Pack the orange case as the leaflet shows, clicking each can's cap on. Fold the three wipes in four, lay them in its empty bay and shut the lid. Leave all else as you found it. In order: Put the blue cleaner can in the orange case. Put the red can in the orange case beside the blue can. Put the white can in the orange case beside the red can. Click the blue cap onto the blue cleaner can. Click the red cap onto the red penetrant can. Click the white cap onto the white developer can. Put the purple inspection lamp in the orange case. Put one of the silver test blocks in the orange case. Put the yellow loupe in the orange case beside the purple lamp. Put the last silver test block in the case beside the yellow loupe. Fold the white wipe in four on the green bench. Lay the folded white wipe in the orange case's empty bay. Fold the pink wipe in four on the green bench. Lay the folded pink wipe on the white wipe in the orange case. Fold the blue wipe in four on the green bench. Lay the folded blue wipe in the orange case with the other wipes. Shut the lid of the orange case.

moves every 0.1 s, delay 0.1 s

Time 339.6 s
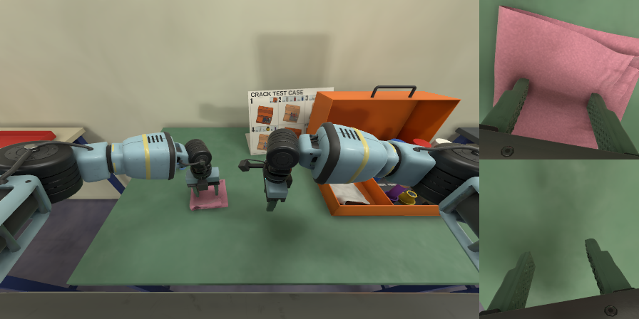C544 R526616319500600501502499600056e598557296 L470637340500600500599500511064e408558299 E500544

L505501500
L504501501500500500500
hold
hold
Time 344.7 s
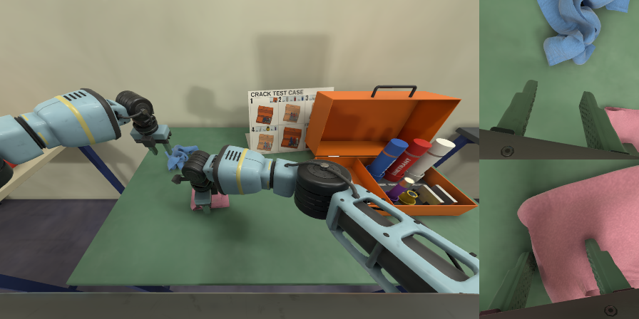C544 R474640331500600504492496600056e542570298 L426607368500598517600500499047e390545291 E500544

R499503505
R499503506501500500495
R499503507
R500503506501500501495
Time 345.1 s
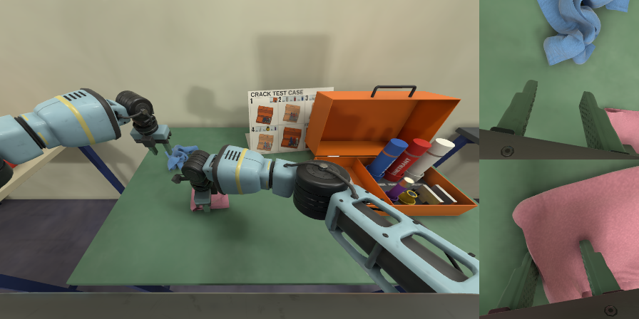C544 R474640332500600504492496600044e541570298 L426607368500598517600500499047e390545291 E500544

R500503506
R500503506501500500495
hold
R500503505501500500495
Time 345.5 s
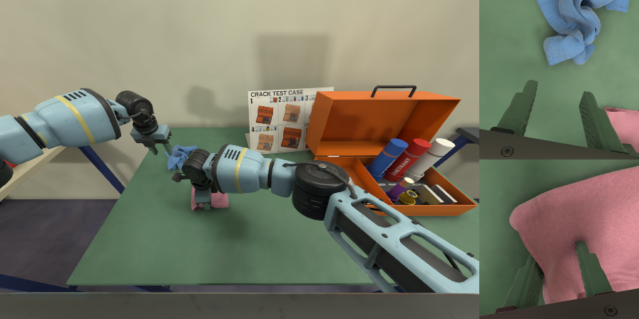C544 R474640333500600504492496600036e541570298 L426607368500598517600500499047e390545291 E500544

R500503505
R500503504501500500497
hold
hold
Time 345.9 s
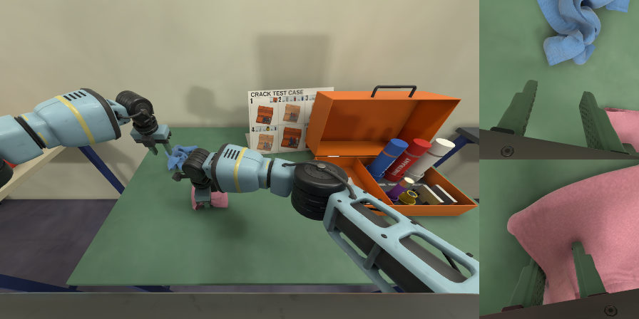C544 R473640334500600505492495600028e540570298 L426607368500598517600500499047e390545291 E500544

R501503503500500500497
R501503504500500500493
hold
R500503502500500500496
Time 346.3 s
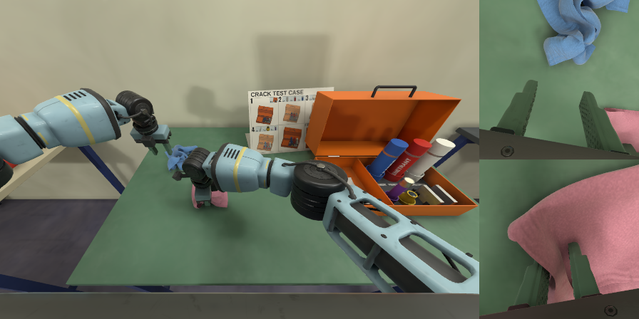C544 R474640335500600505492495600021e540570298 L426607368500598517600500499047e390545290 E500544

R500503503
R500503502500500500496
R501503502
R501503503500501500495
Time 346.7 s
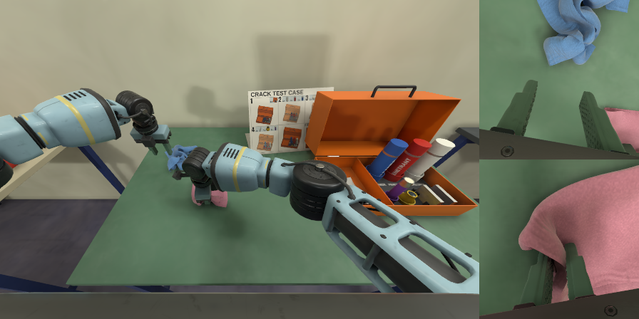C544 R473640335500600505492495600015e539570298 L426607368500598517600500499047e390545291 E500544

hold
R500503503499500500495
R500503503
R501504503500500500500
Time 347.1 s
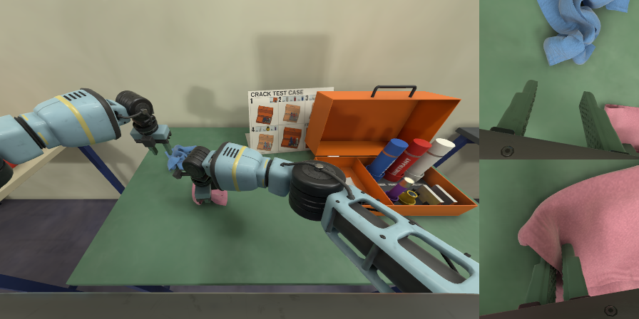C544 R473640336500600505493495600009e538570298 L426607368500598517600500499047e390545291 E500544

R501503503
hold
hold
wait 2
R501500502
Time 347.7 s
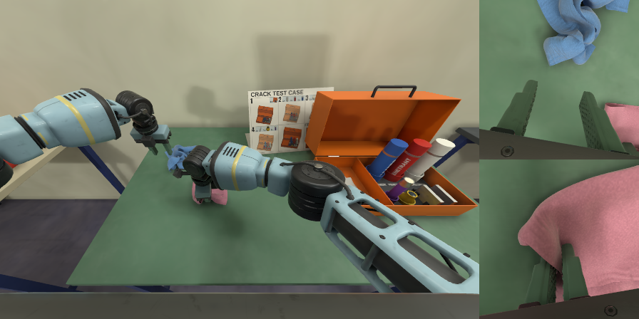C544 R473640337500600505493495600009e538570298 L426607368500598517600500499047e390545291 E500544

R501497502499500500500
R501492502498500500500
R501487501498500500495e499490502
R501485500498500500500
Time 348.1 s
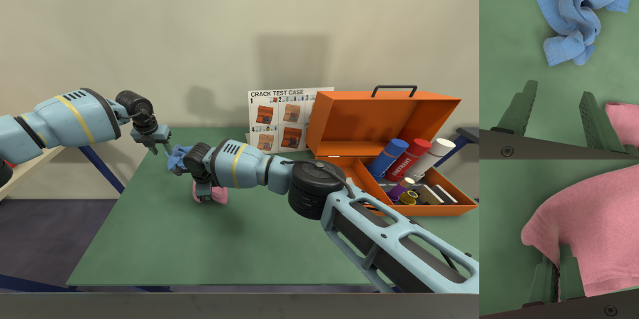C544 R474636338500600503493497600004e538568298 L426607368500598517600500499047e390544290 E500544

R501485500498500499500
R501489500498500499500
R500492501
hold
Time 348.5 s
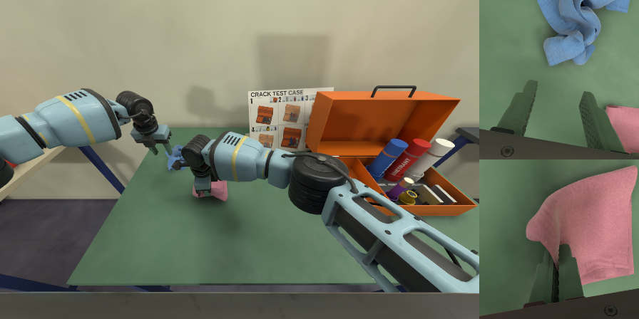C544 R474631338500600500493500600003e538565299 L426607368500598517600500499047e390545291 E500544

R500498500
hold
R500500500
hold
R503496501
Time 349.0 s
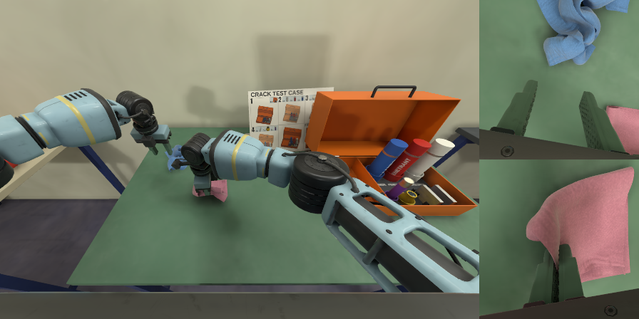C544 R474631338501600500493500600003e538565299 L426607368500598517600500499047e390545291 E500544

R506490503
R509482505
R512476506499500500500
R514474506
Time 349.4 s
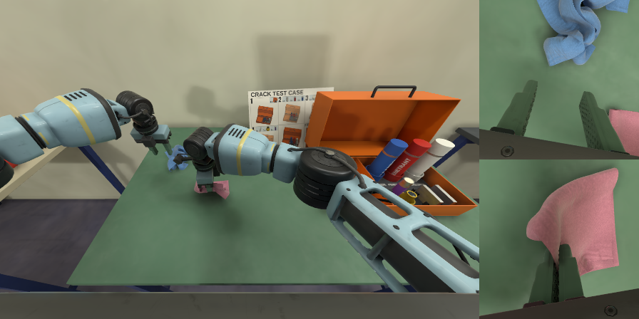C544 R478624340500600500493500600003e542561301 L426607368500598517600500499047e390545291 E500544

R516474506
R519476503500502500500e521485506
R521477502500503500500
R522478501500503500500
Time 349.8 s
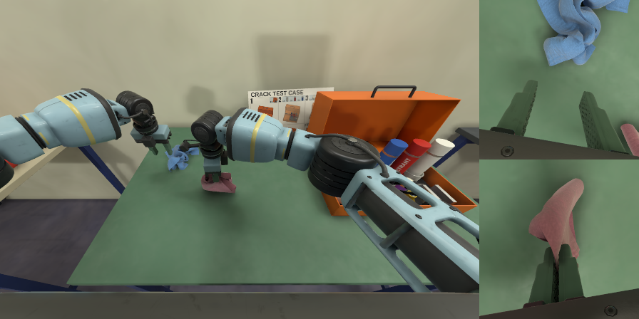C544 R484614341500600500495500600003e549557303 L426607368500598517600500499047e390545291 E500544

R523478500499503500500
R524478500499504500500
R524480500500504500500
R525484501
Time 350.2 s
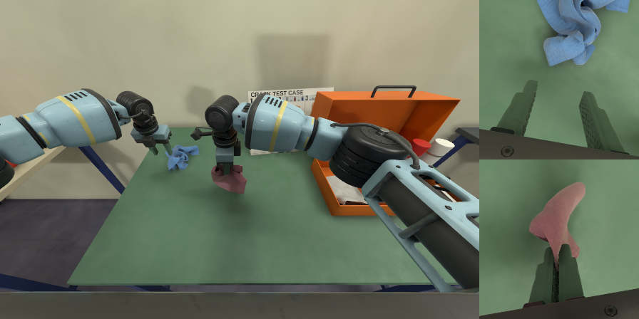C544 R495604341499600500500500600003e562552304 L426608368500598517600500499047e390545291 E500544

R527487501
R529490501
R530491502e527493498
R531492502
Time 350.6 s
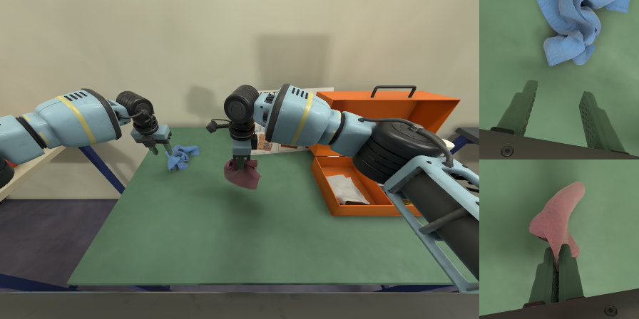C544 R508599341499600500501500600003e573549304 L426607368500598517600500499047e390545291 E500544

R531492501
R530492501
R530492501500501499500
R531493501
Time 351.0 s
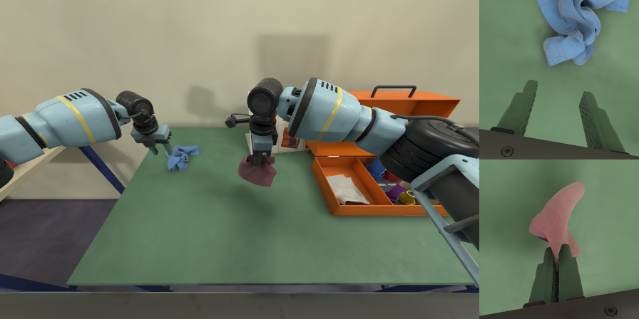C544 R521595342500600500501500600003e585548301 L426607368500598517600500499047e390545291 E500544

R531492502
R531492502
R530492501e522494492
R525494501e519494492
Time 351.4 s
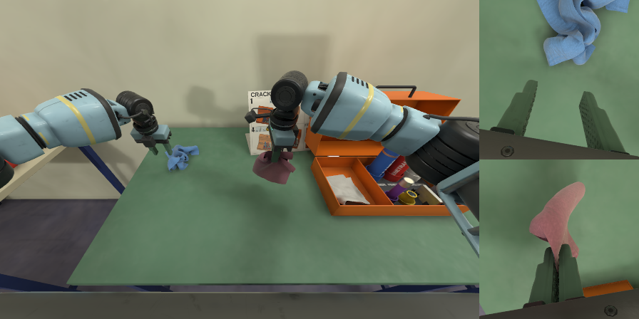C544 R534592342500600500502500600003e595546298 L426607368500598517600500499047e390545291 E500544

R518495501
R510497501
hold
hold
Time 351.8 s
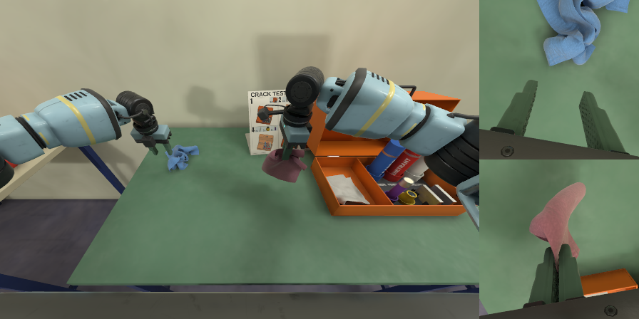C544 R539590342500600499502501600003e599545296 L426607368500598517600500499047e390545291 E500544

hold
R507499501
R516497502
R525495504
R531495506
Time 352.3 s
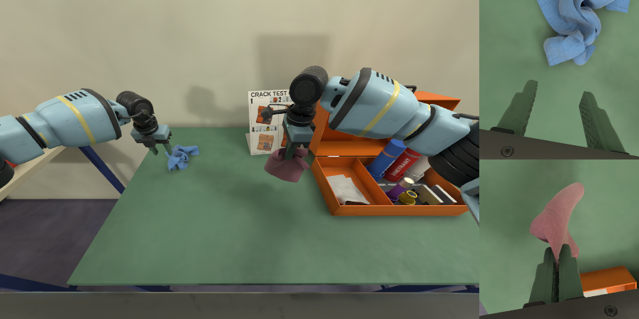C544 R543590342500600500502500600003e601545295 L426607368500598517600500499047e390545291 E500544

R535495506
R535494506500500499500
R534494506
R534494506e516495489
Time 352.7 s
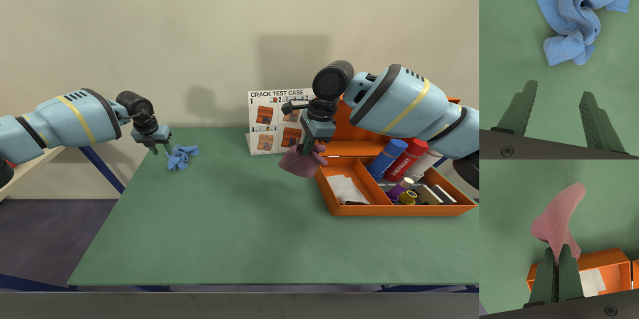C544 R559587345500600499501501600003e610545290 L426607368500598517600500499047e390545291 E500544

R535495506501500500500e516495489
R534495507e514497489
R534496508e511498491
R534498509500500499500
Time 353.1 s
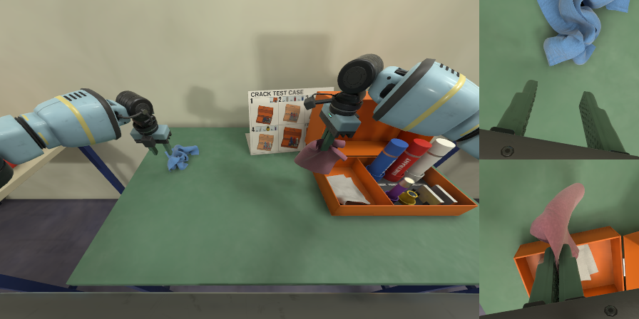C544 R574585347499600500501500600003e616543285 L426607368500598518600500499047e390544291 E500544

R534501510
R532502511
R533503512
R533503512
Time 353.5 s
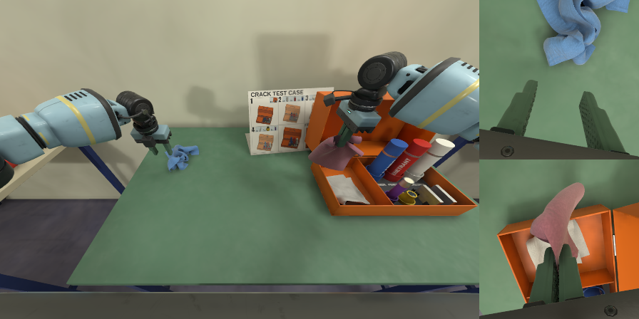C544 R586585350500600500501500600003e618544283 L426607368500598517600500499047e390545291 E500544

R533503512
R532504512
R530505513
R527508513
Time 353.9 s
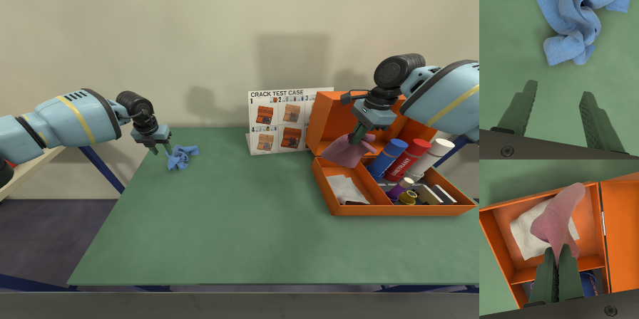C544 R601587355500600500501500600003e619544283 L426607368500598517600500499047e390545291 E500544

R519516513
R511524513e492505507
R504530513
R501530513
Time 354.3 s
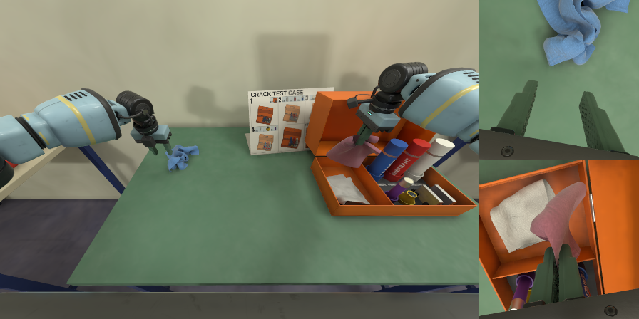C544 R610593360500600500501500600003e616546285 L426607368500598517600500499047e390545291 E500544

R500527511500500500500
R500518508
R500509504
hold
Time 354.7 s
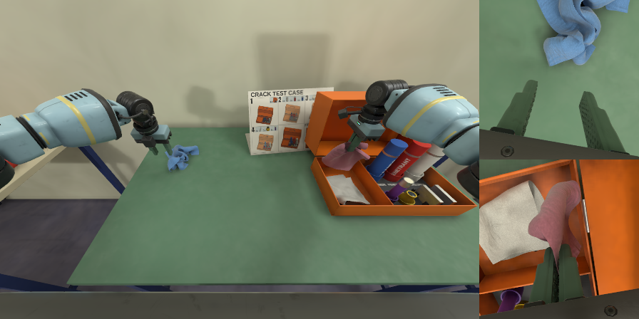C544 R610605365500600500501500600003e611551289 L426608368500598517600500499047e390545291 E500544

R500500500
hold
hold
R500502500
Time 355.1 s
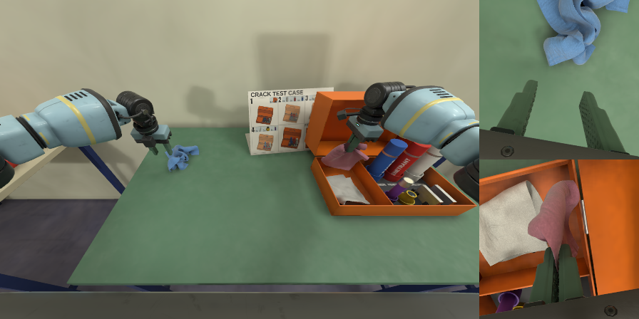C544 R610605365500600500501500600003e611551289 L426607368500598517600500499047e390545291 E500544

R500506501
R500511501
R500515501500501501500
R500516498
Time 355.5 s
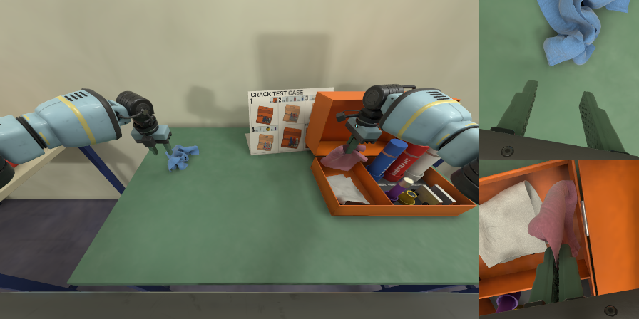C544 R611607366500600500501500600003e611552289 L426608368500598517600500499047e390545291 E500544

R500515493
R500513488
R500512486
R500512486
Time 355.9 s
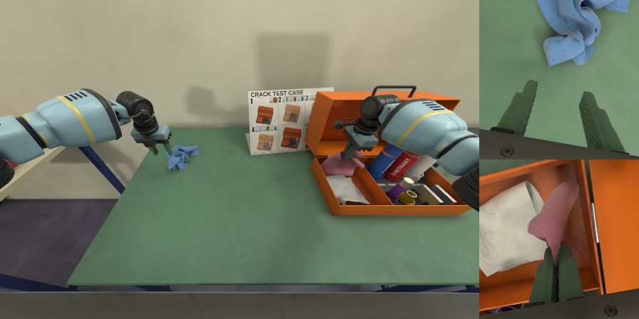C544 R610615362500600500502500600003e615556285 L426608368500598517600500499047e390545291 E500544

R500513487
R500513487
R500513486e512502490
R500512486
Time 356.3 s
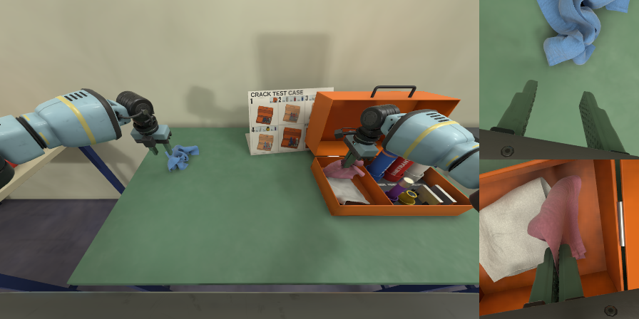C544 R610620356500600500502500600003e621558280 L426608368500598517600500499047e390545291 E500544

R500512486
R500512486
R500513486
R500513486
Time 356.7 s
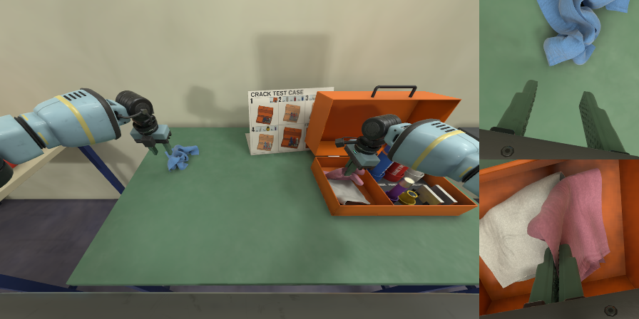C544 R610625351500600500502500600003e624559277 L426607368500598517600500499047e390545290 E500544

R500513486
R500513486
R500512486
R500511488
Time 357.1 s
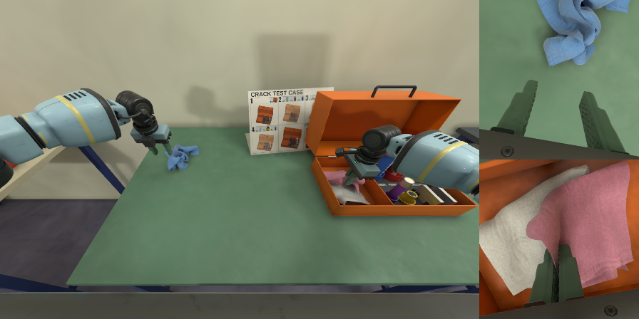C544 R610631344500600500502500600003e628561271 L426607368500598517600500499047e390545290 E500544

R500508491
R500505494
hold
hold
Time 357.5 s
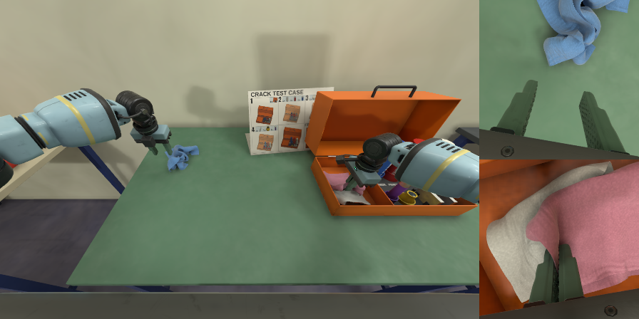C544 R610634340500600500502500600003e630562269 L426607368500598517600500499047e390545290 E500544

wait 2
R500499498500500500510
R500499496500500500521
R500500494
R500500492500500500517
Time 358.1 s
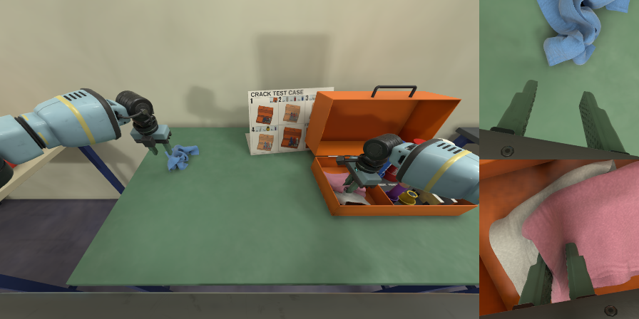C544 R610634339500600500502500600024e630562268 L426607368500598517600500499047e390545290 E500544

R501499491
R501499491500499500510
R501500492
R500500492
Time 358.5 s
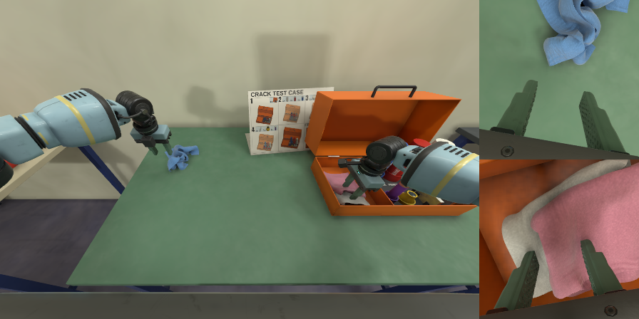C544 R610633336500600500501500600048e632561265 L426607368500598517600500499047e390545290 E500544

R499500491
R500500491
R501500493
R500500495
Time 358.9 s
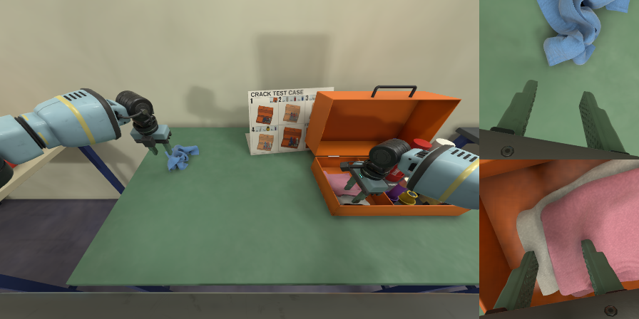C544 R610633332500600500501500600048e634561262 L426607368500598517600500499047e390545290 E500544

hold
hold
hold
R501492501
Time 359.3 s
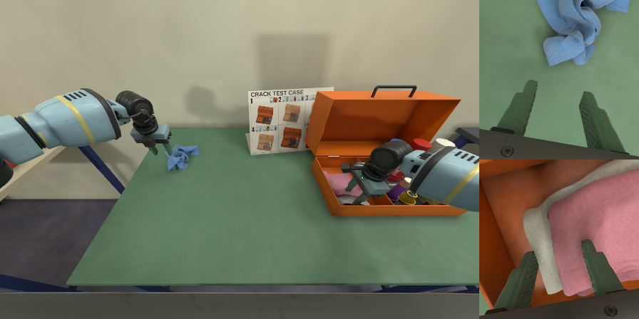C544 R610633331500600500501500600048e635561262 L426607368500598517600500499047e390545290 E500544

R501482502
R501471505500501500500e501488501
R500465507e500486504
R499462509e498487506
